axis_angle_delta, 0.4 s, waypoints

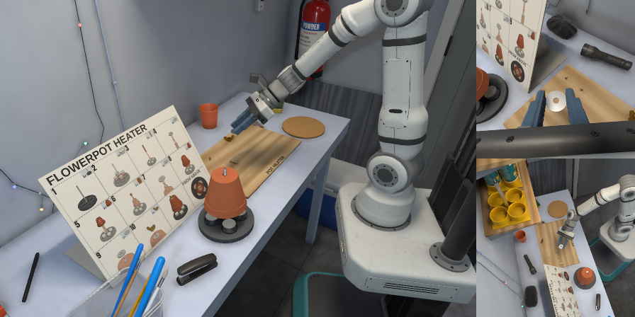R 506 -153 973, 71 28 -65, 37 -93 1, 28. Camera 366 763 1500, 12 -81 -57, -99 -15 0

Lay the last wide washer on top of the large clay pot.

position: -0.2 15.6 4.4; rotation: 0.01 0.01 1.00 23.2; gripper: 2.0
